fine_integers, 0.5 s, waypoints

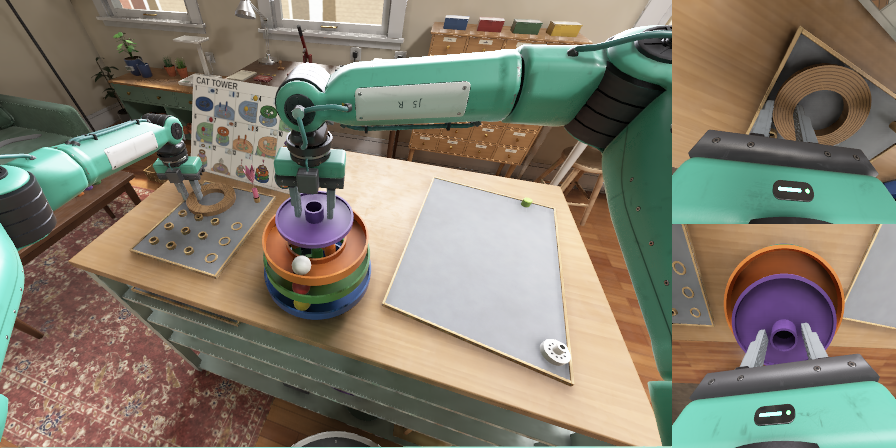R 522 42 204, 0 1 -100, -8 -100 -1, 50. L 777 432 30, 0 1 -100, 1 -100 -1, 30. Base. Camera 138 2 559, 70 0 -71, 0 -100 0
52177,4206,20420,-31334,1294,-63,5021,77749,43151,3032,-31303,-88,-29,2982,0,0,0

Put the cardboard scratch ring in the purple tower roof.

52078,4204,23148,-31260,1291,-80,5021,77742,43133,2972,-31279,81,-87,2362,-10,7,1
